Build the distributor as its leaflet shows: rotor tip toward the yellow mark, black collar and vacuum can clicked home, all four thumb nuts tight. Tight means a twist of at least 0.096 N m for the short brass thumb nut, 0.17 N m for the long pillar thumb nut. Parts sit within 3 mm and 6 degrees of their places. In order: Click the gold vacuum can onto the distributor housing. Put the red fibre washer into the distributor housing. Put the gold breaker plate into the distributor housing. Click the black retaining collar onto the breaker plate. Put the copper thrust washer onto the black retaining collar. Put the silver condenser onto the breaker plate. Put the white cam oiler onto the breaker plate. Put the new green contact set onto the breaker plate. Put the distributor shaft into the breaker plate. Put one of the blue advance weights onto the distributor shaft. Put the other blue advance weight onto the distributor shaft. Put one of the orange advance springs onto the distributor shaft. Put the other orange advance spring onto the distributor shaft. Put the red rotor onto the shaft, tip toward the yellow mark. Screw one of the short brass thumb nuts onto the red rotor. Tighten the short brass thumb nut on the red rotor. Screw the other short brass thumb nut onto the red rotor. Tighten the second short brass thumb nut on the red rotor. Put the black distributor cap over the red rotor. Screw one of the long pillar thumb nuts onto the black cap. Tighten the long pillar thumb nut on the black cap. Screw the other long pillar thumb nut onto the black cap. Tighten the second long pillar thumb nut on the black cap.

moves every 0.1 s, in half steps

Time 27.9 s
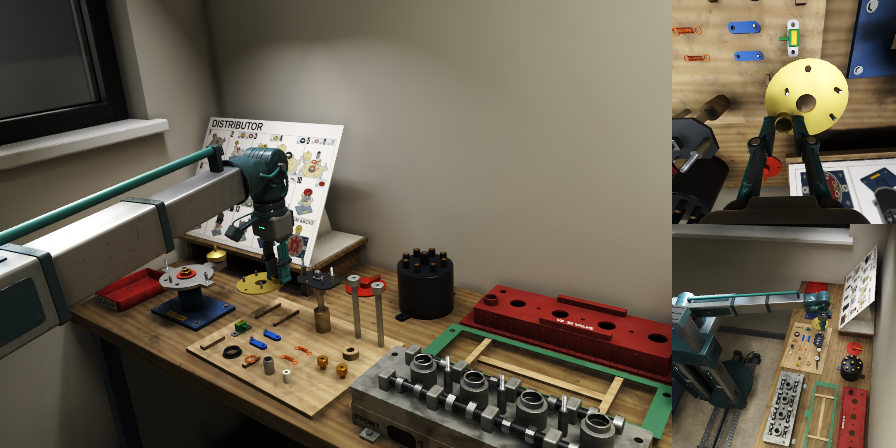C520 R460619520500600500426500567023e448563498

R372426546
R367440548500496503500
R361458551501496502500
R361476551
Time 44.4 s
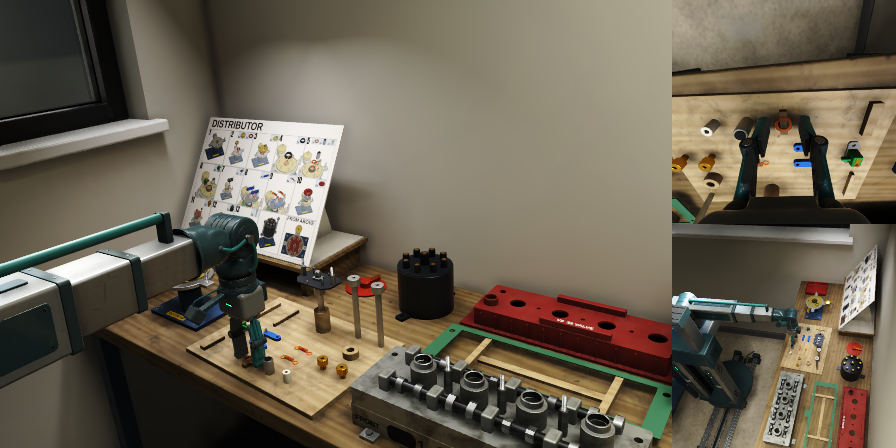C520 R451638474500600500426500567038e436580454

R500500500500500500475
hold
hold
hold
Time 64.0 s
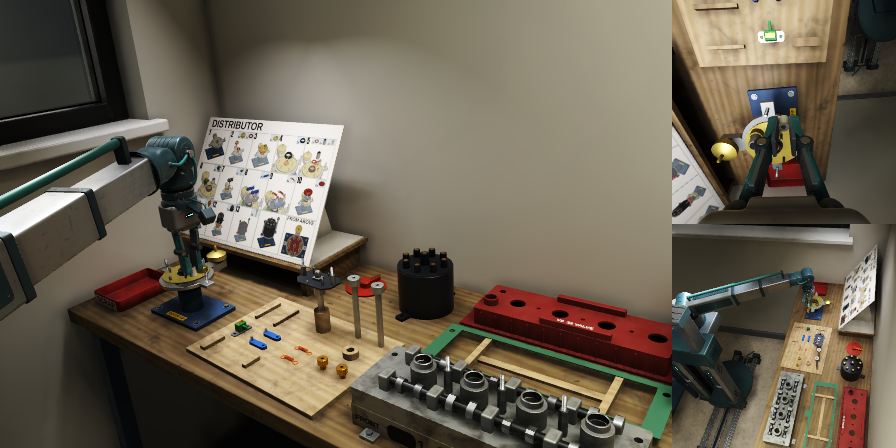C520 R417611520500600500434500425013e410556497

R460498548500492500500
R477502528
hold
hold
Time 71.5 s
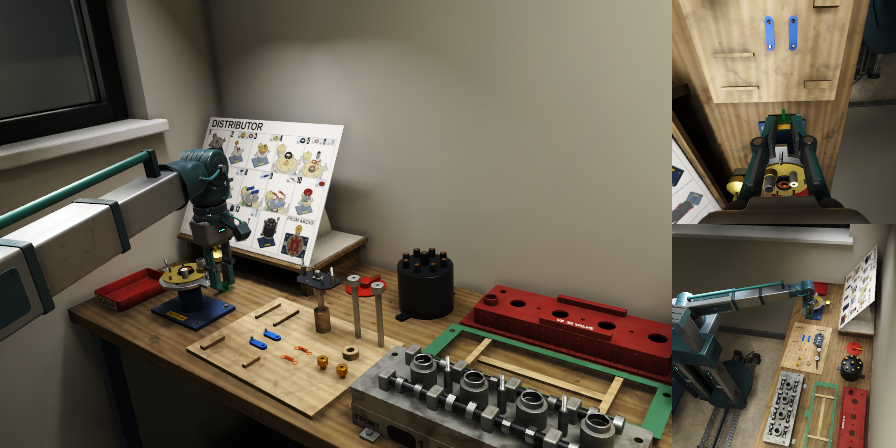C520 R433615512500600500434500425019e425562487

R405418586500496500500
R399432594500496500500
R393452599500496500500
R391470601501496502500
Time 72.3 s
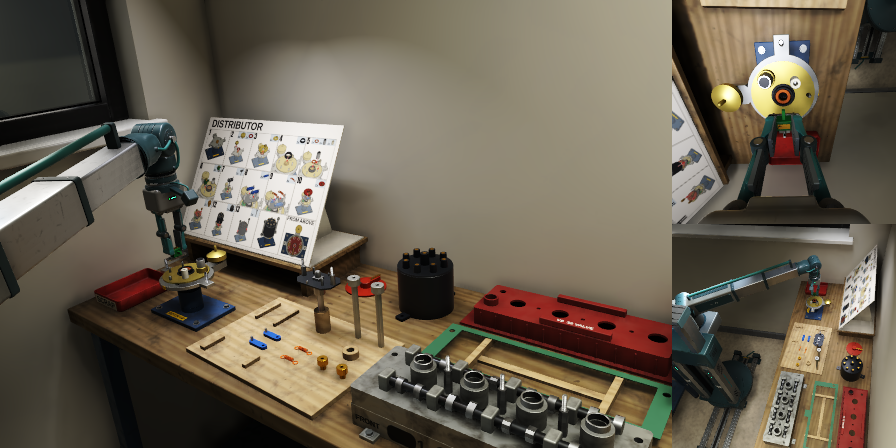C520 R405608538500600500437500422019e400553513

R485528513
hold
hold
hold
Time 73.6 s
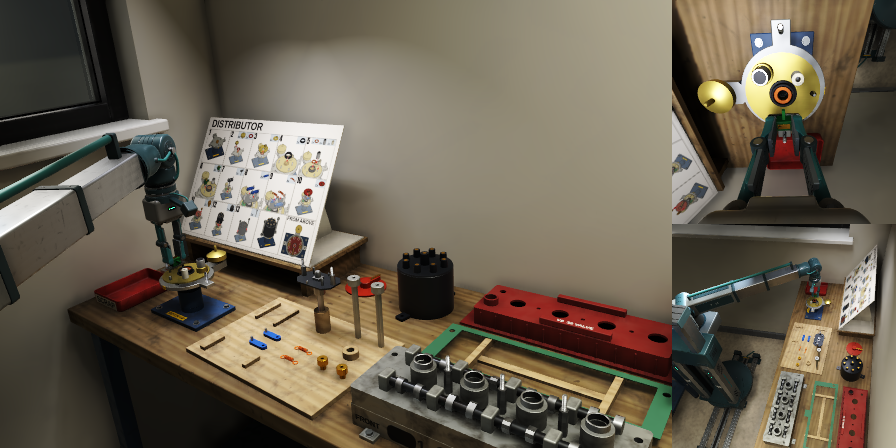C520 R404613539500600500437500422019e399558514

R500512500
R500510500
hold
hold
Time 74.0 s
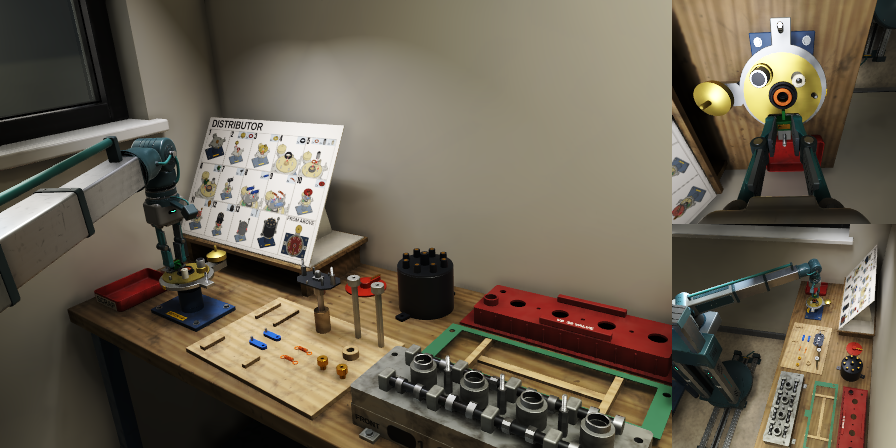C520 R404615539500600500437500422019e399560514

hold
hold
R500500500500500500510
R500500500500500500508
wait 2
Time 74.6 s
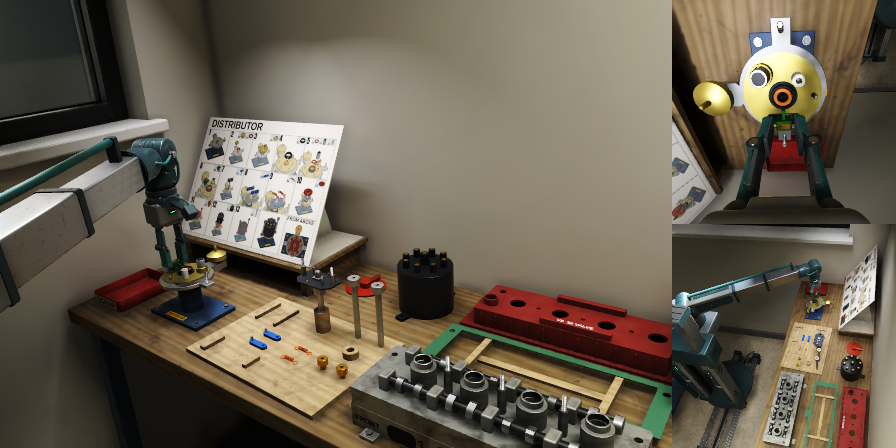C520 R404615539500600500437500422027e399560514

hold
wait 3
R501490502
R506478498500502500500
R526464488500514500500
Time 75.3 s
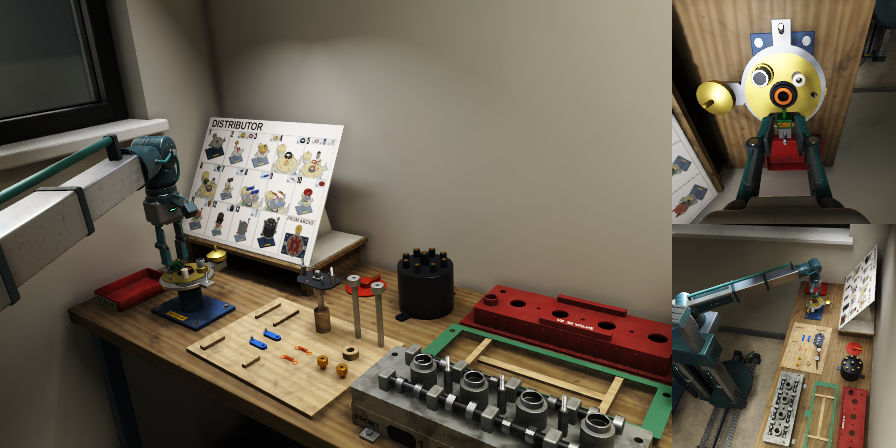C520 R404613539500600500437500423027e399559514

R553456472500530500514
R586458456500550500500
R610464443500566500531
R629472435500576500500
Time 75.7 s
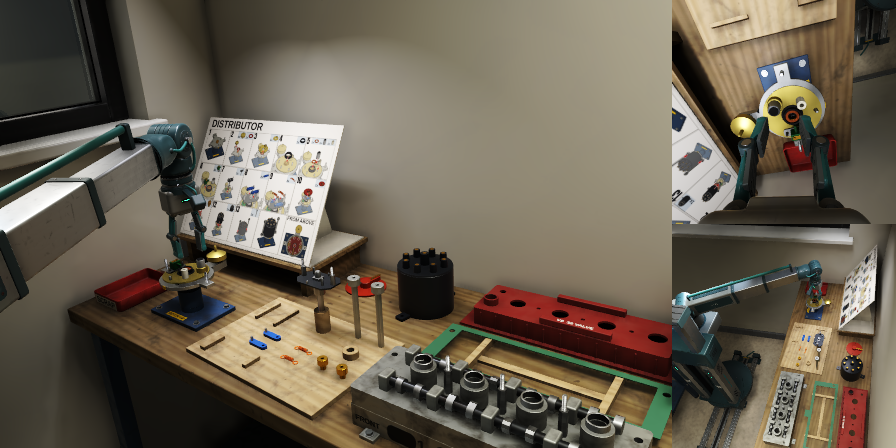C520 R417607532500600501419500442046e408554509

R635478432500580500535
R638484430498582501500
R638488430498582501526
R639492428497582500500
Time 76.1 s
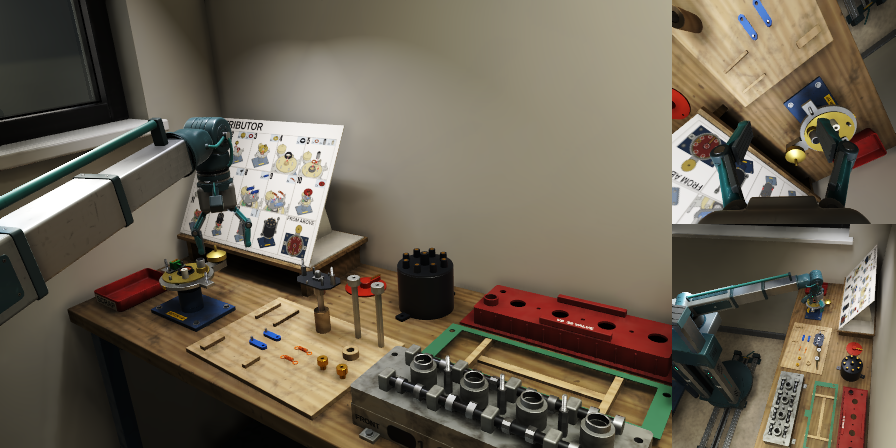C520 R439604521499600500402499482085e427551500

R639494428499582498515
R639496428499582498500
R639498428499582498500
R641500430500582500500
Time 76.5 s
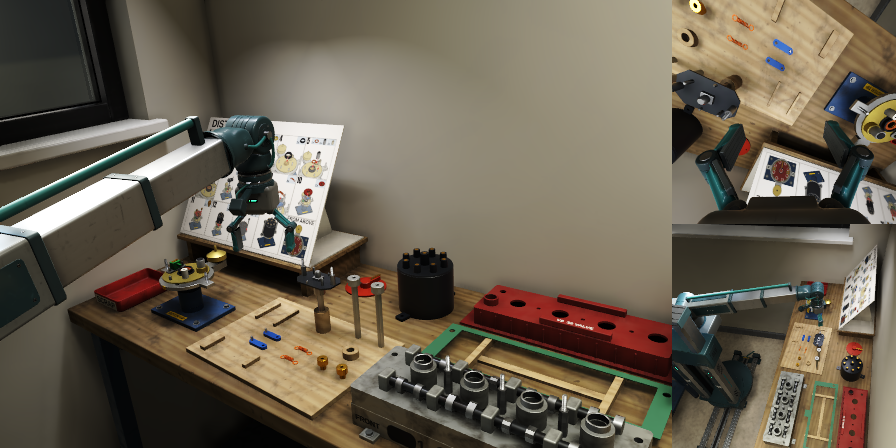C520 R460604510499600500404499526095e446550490

R638502430500582500500
R627508436500576500500
R608514445499566498500
R575522464499544498500
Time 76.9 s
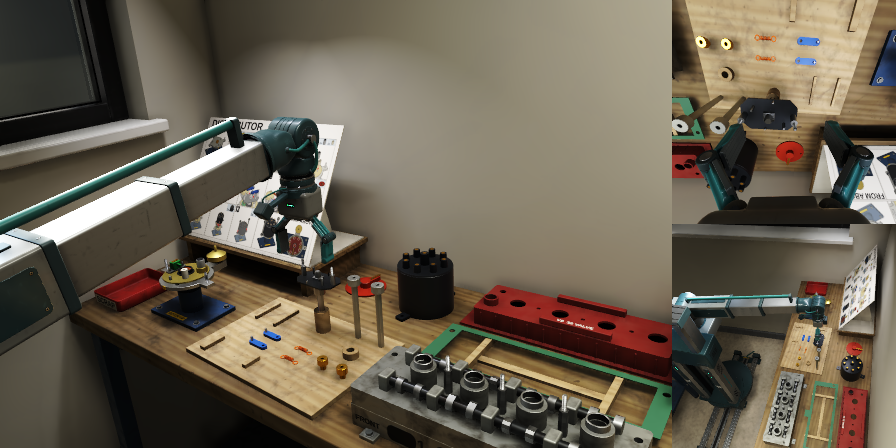C520 R480605501499600500421499562095e464551481

R542526479499524498500
R518522490
hold
hold
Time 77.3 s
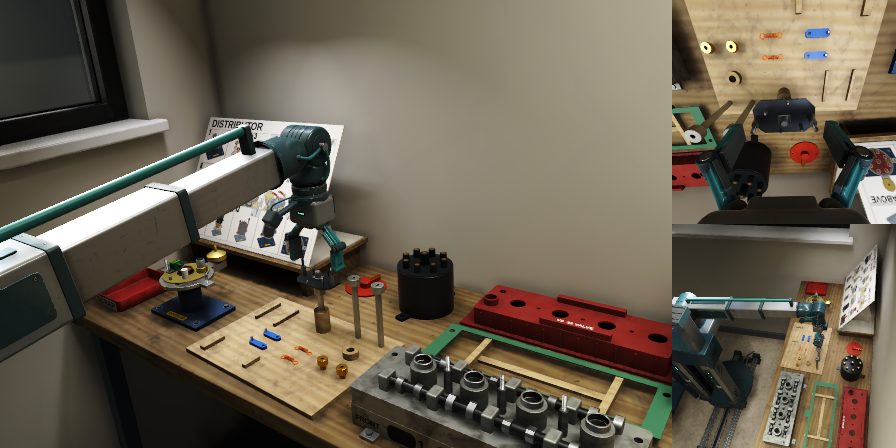C520 R483608499500600500426500567095e468554479

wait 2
R498508501
R500516500
R500532500
R500544500
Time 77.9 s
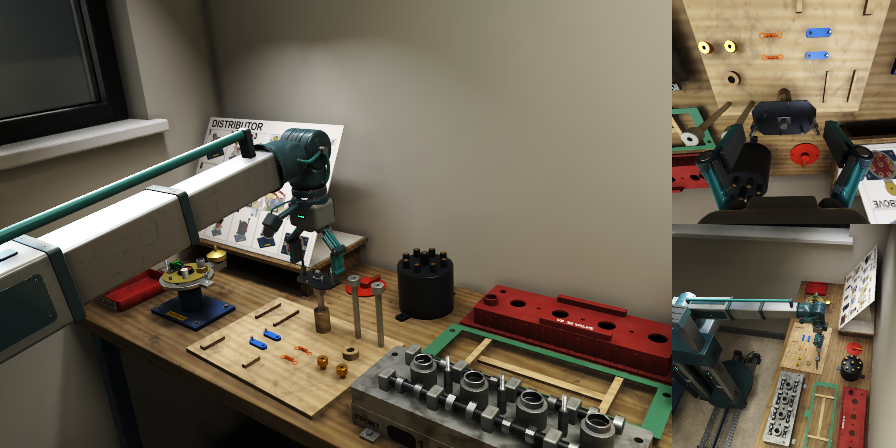C520 R483610499500600500426500567095e468556479

R500546500
R500538500
R500522500
hold
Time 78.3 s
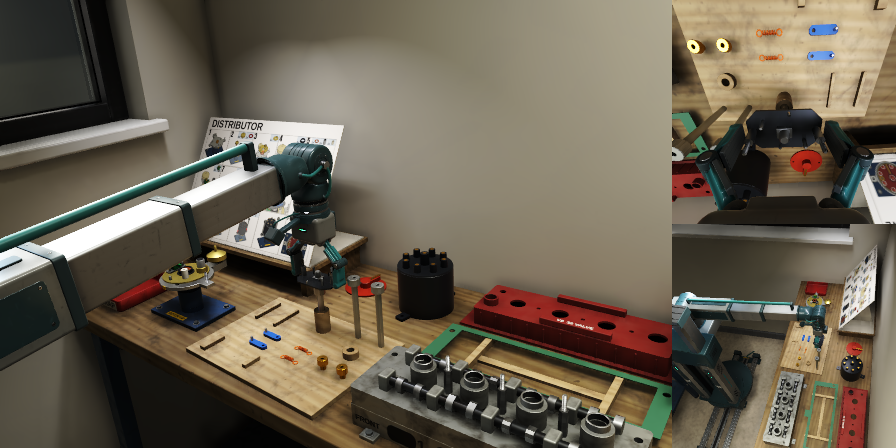C520 R483616499500600500426500567095e468561479

hold
hold
R500502500500500500483
hold
hold
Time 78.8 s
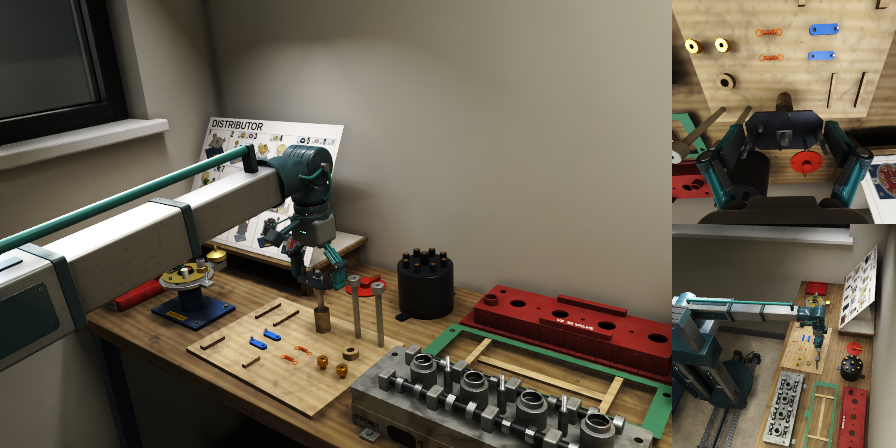C520 R483617499500600500426500567093e468562479

hold
hold
hold
hold
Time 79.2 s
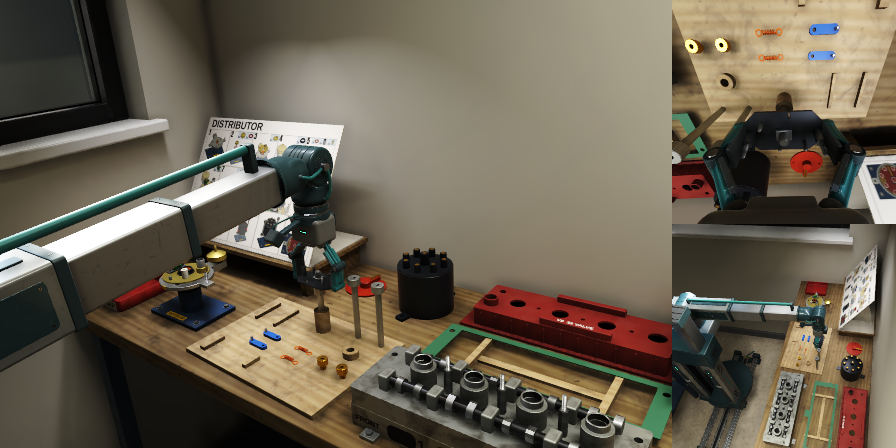C520 R483617499500600500426500567087e468562479

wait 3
R500494500
R500486500
R500468500
R500452500
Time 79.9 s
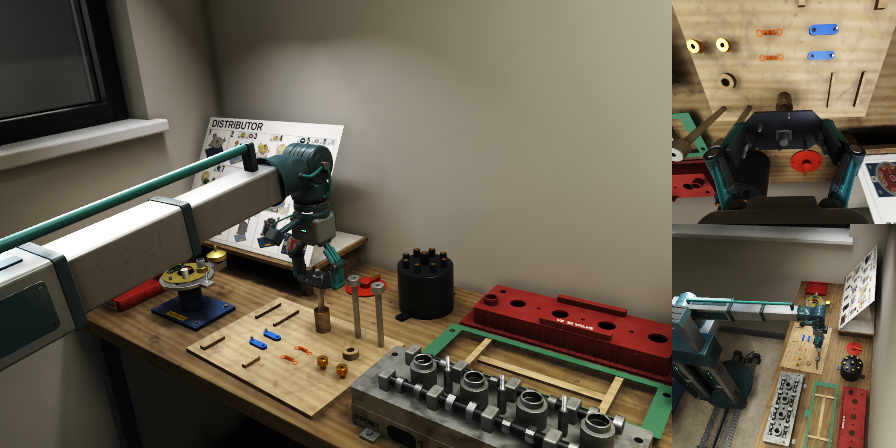C520 R483615499500600500426500567087e468560479

R500434500
R498418501
R487400506
R471386515
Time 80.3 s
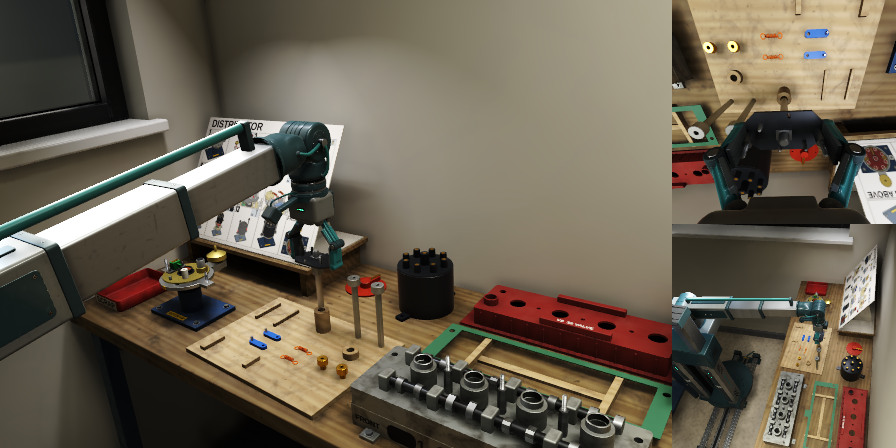C520 R483604499500600500426500567087e468550479

R436396530
R404414545
R382438556500498500500
R368454562
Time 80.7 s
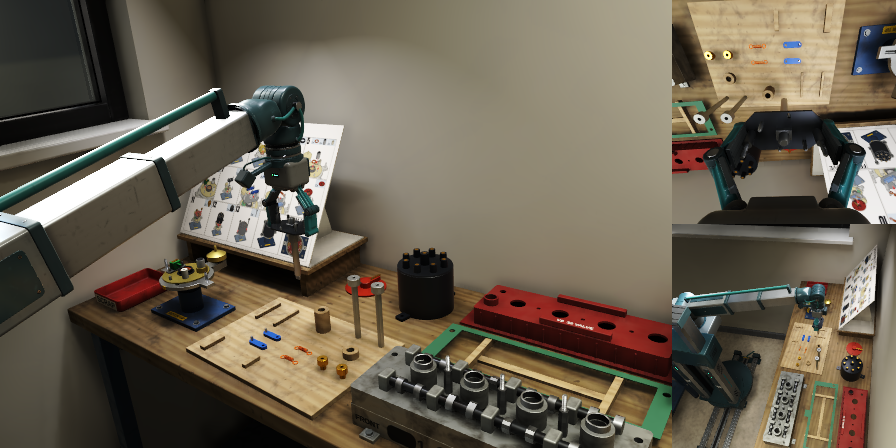C520 R471590505500600500426500567087e457538485

R364462564
R360468565500498500500
R360474565500496500500
R360478567
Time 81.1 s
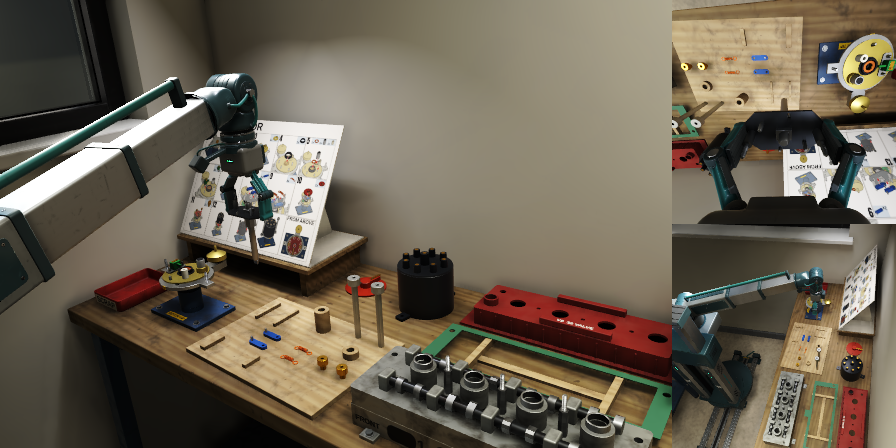C520 R450585515500600500425501566087e438533493

R360482567
R360486567501498502500
R358492566501496502500
R363504565
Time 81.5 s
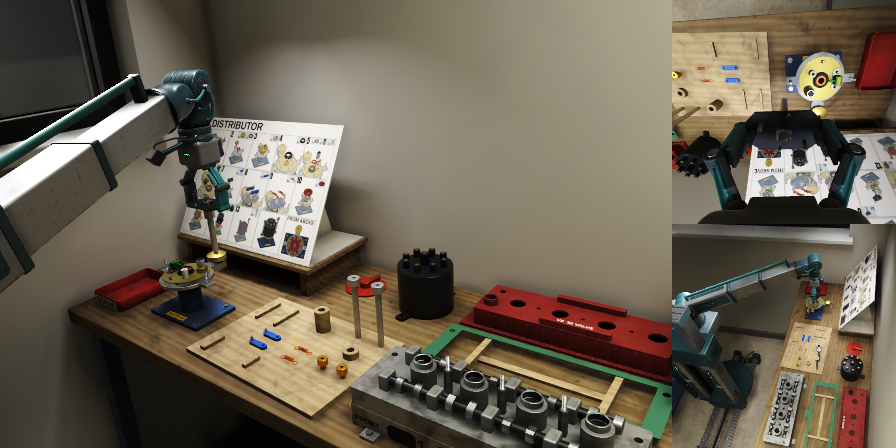C520 R428582525500600500424500565087e419532503

R383526555
R409548542
R445554525
R471550512
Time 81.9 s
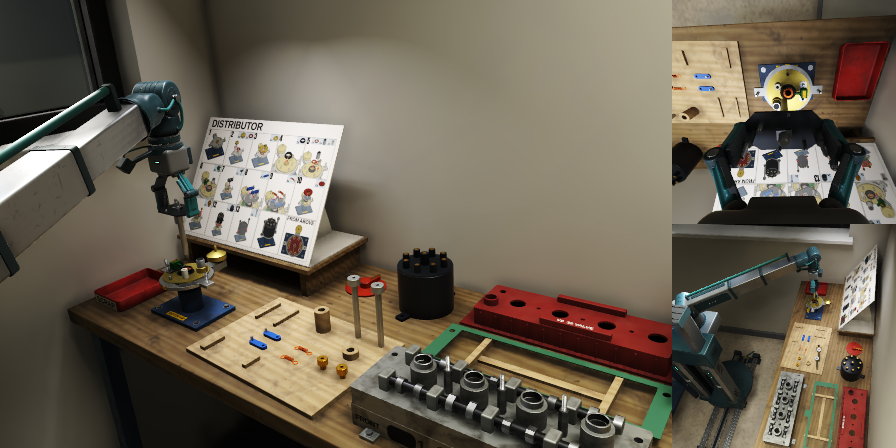C520 R412588533500600500423500564087e406536509

R488532505
hold
hold
hold
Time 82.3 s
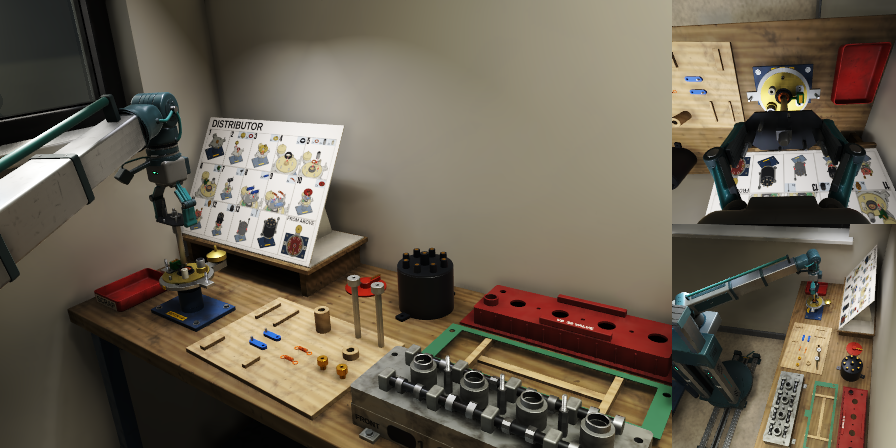C520 R410592534500600500423500564087e404540510

hold
R500502497500498500500
R500504497
R500506497
R500506500
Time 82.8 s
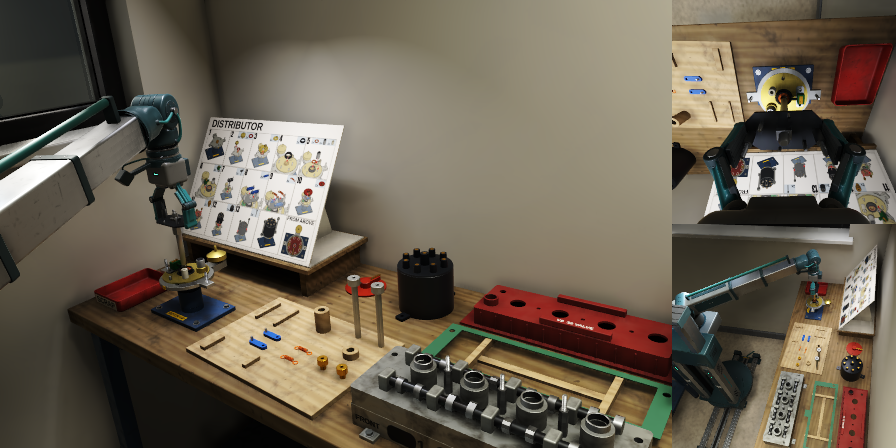C520 R410593533500600500423500563087e404541509

R500510500
R500512500
R500510500
hold
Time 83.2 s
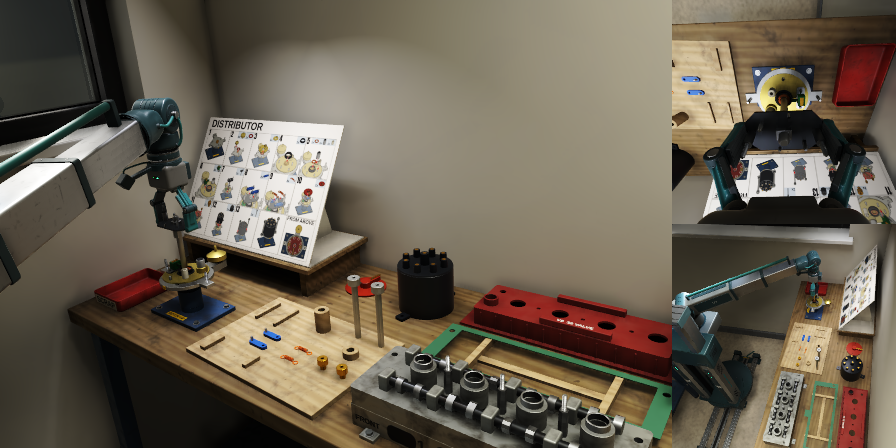C520 R410595533500600500422500563087e404543509

hold
hold
R500508500
R500520500
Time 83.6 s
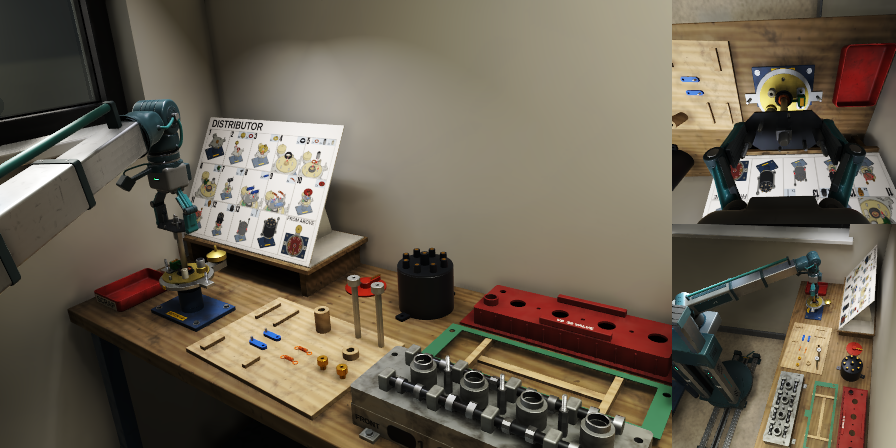C520 R410596533500600500423500563087e404543509

R500534500
R500544500
R500552500
R499554498
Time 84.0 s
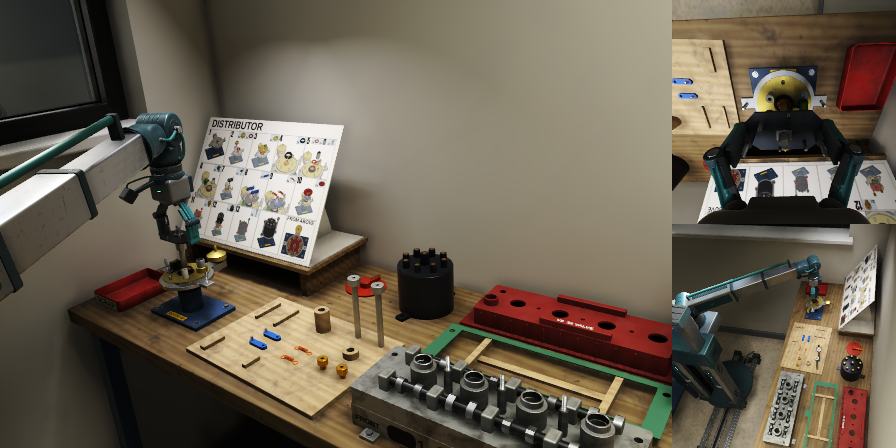C520 R410603534500600500423500563087e404549509

R499554498
R499554498
R500548500
R500540500
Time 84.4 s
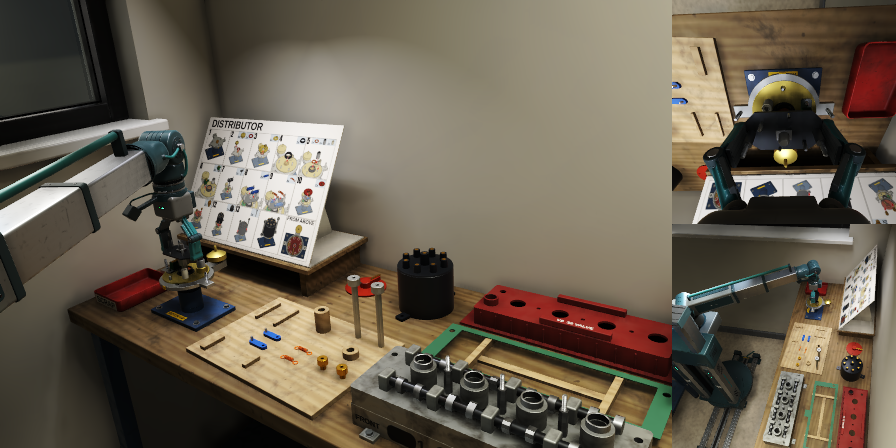C520 R410611533500600500423500563087e404556509

R500526500
hold
hold
hold
R500500500500500500510
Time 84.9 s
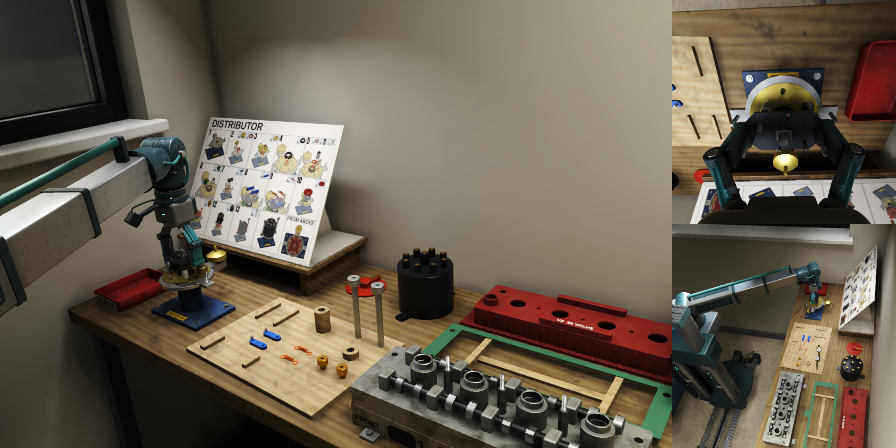C520 R410614533500600500423500563087e404559509

R500500500500500500507
hold
hold
hold
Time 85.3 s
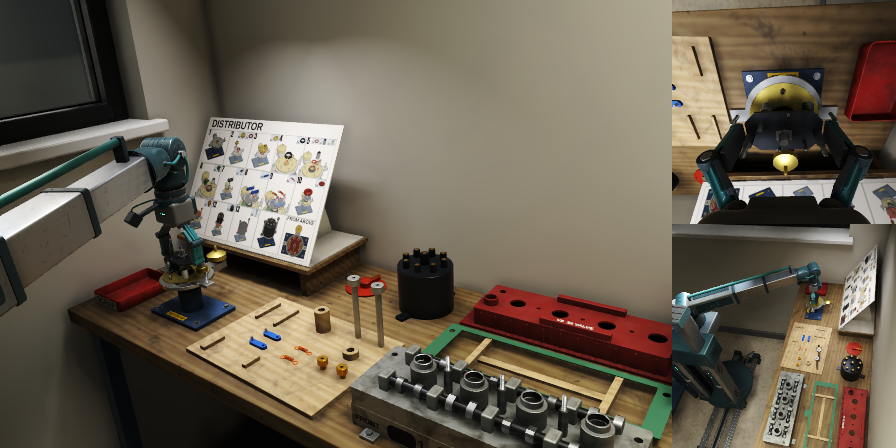C520 R410614533500600500423500563094e404559509

hold
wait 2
R500484500
R502466499
R503432495
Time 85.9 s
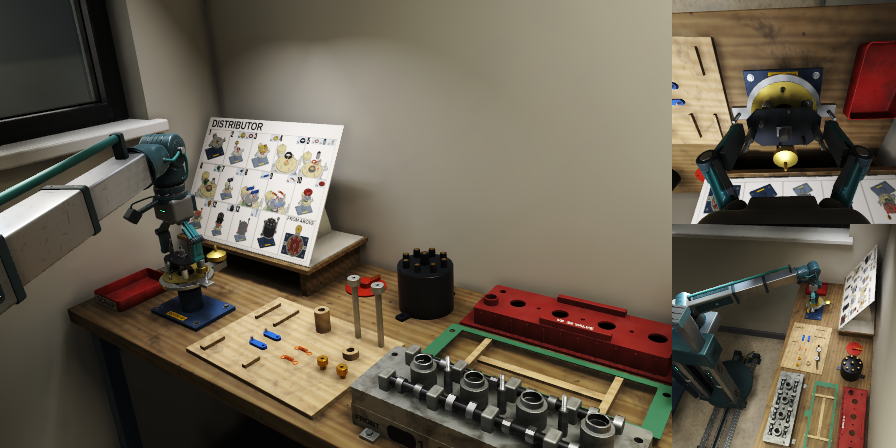C520 R410611533500600500423500563094e404558509

R514406485500500500493
R537408460
R561428430500502500480
R583470406500504500500
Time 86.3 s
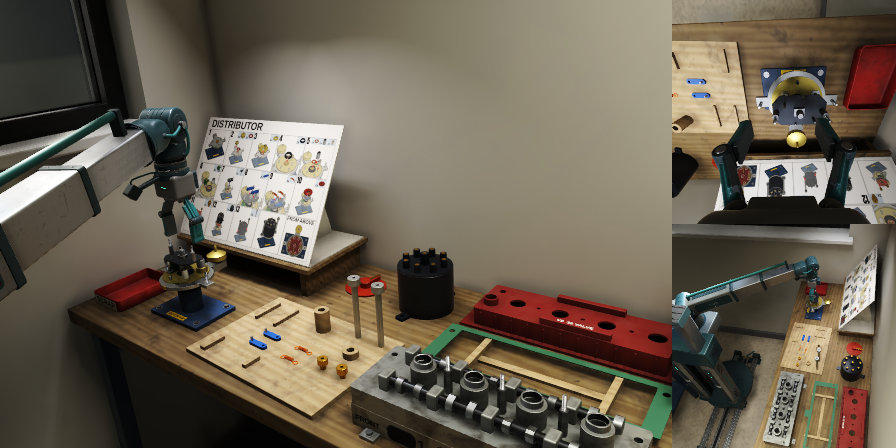C520 R416598527500600500423500564074e408546505

R593506394500504500485
R596536391500504500500
R595556393500504500489
R592570395
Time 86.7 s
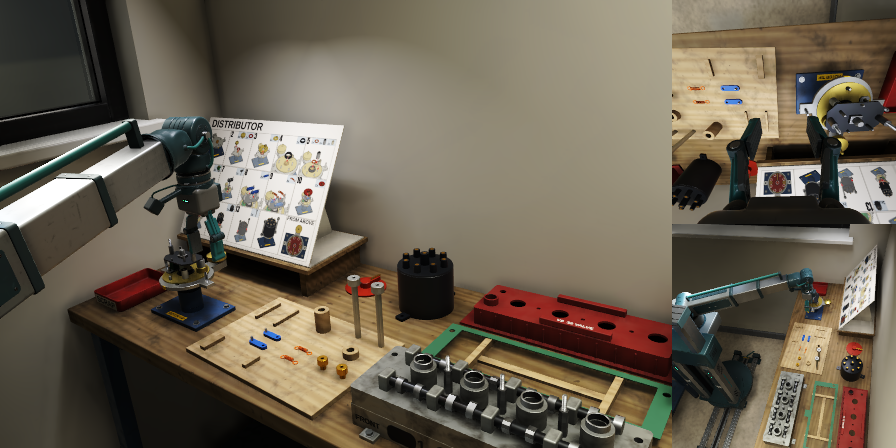C520 R431603510500600501424499565058e420549489

R587582399499504498500
R584590405
R578598410
R572604421500502500500
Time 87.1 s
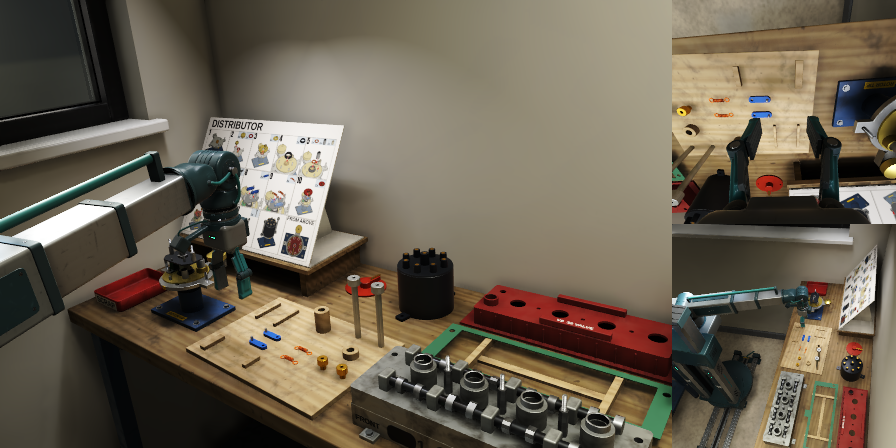C520 R444617495500600500425500566058e431560475

R558606433
R541592453500502500500
R525570470
R512542487
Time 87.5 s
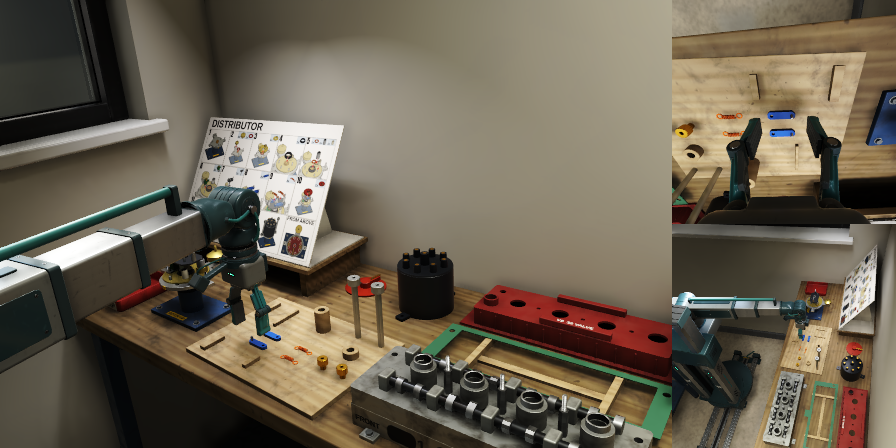C520 R451631488500600501426499567058e437573467

hold
hold
hold
hold
R500506500
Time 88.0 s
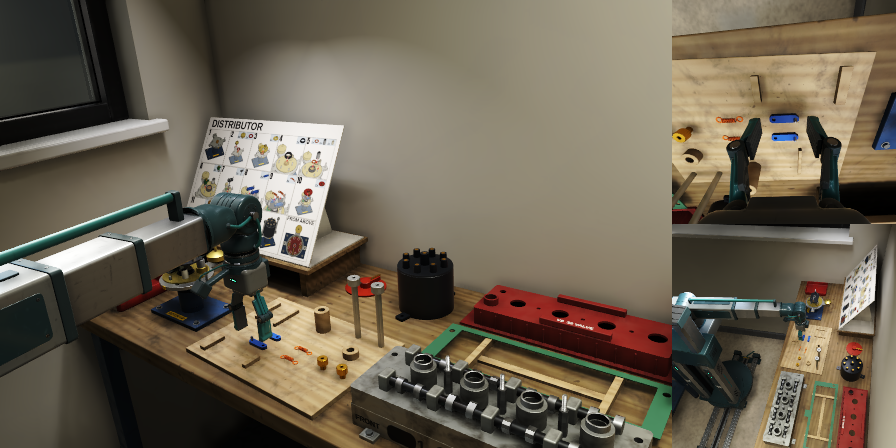C520 R451633488500600500426500567058e438575466

R500514500
R500526500500502500500
R500536500
R500536500
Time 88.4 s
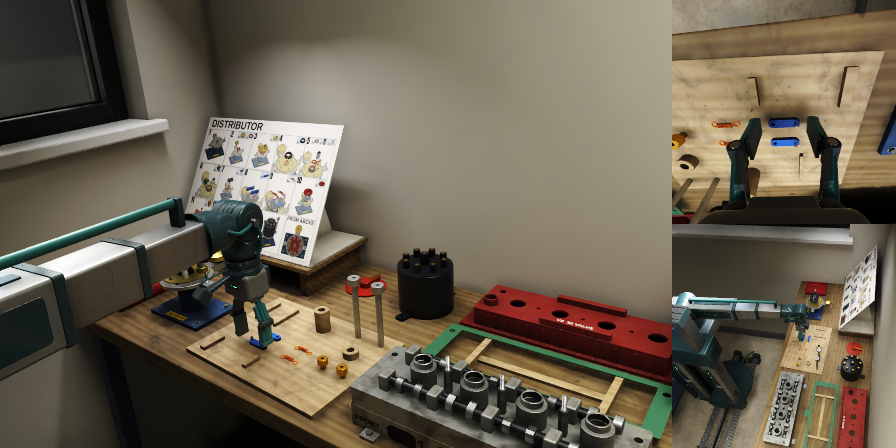C520 R451637488500600500426500568058e438578466

R500528500
R500516500
hold
hold
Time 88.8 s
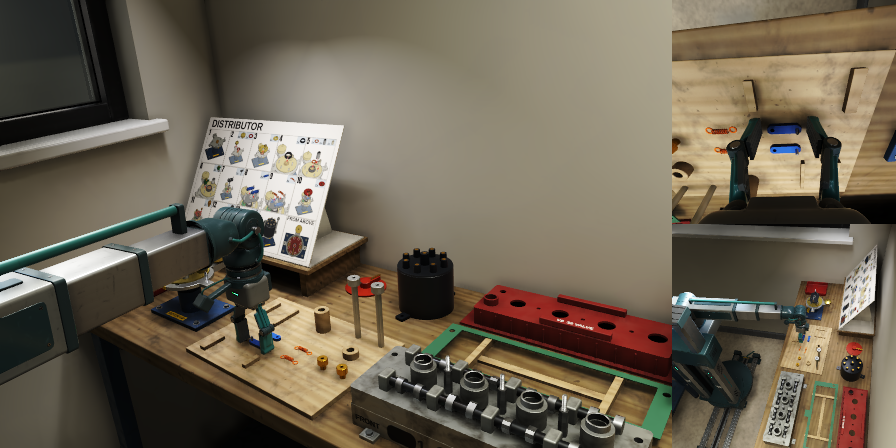C520 R451640488500600500426500568058e438581466

hold
R500502500500500500476
hold
hold
R500500500
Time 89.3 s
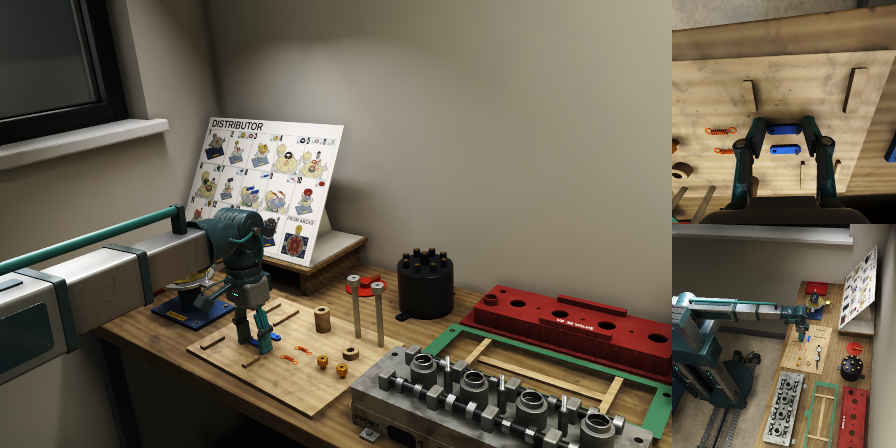C520 R451640488500600500426500568044e438581466

hold
hold
hold
hold
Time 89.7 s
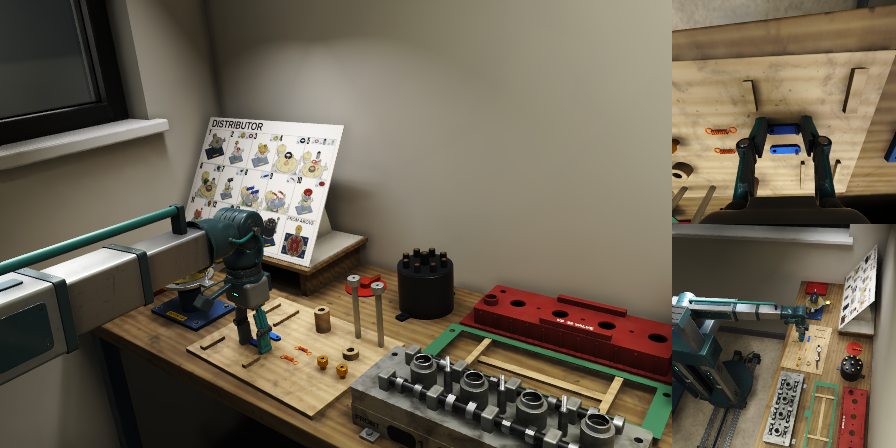C520 R451640488500600500426500568043e438581466

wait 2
R495482504
R489462509
R473432527
R455410542500498500500
